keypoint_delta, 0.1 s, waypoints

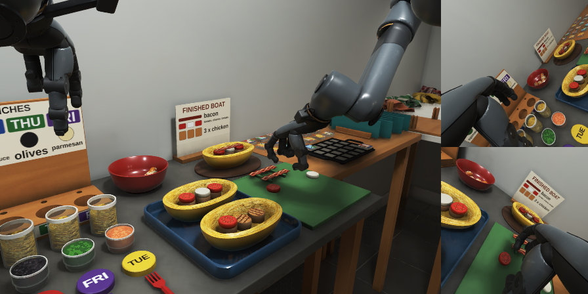R 164 294 753, -1 100 0, -53 -1 85, 28, tips 17 16 108, 27 77 109, 6 44 75, -13 40 67. L -215 93 446, -6 98 16, 29 17 -94, 75, tips 17 -1 124, 28 -93 125, 6 -92 125, -13 -40 66. Base. Camera 392, 0 31 95, 100 -1 0

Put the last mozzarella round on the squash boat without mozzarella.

R546500551497500505503500498t500500500i500500500m500500500r500500500 L498500499502499505504501497t500500500i500500500m500500500r500500500 B500500500
